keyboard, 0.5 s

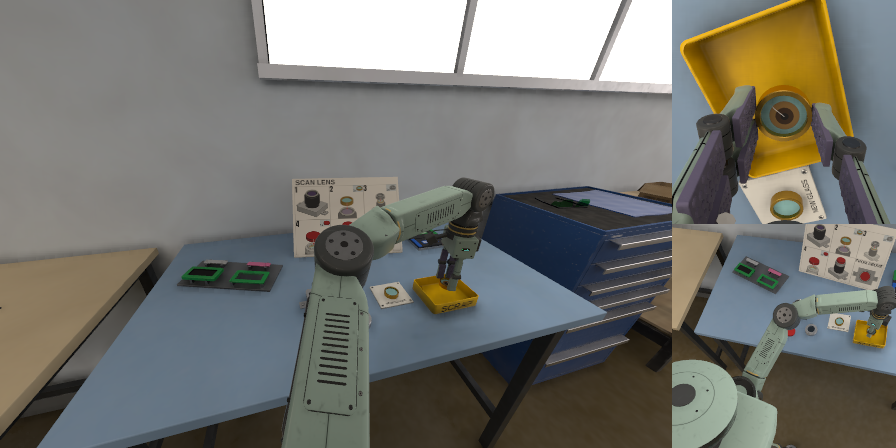R 315 405 503, 0 100 0, -8 0 -100, 40. Base. Camera 476, 0 42 91, 100 0 0

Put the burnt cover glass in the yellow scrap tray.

> f37 x10
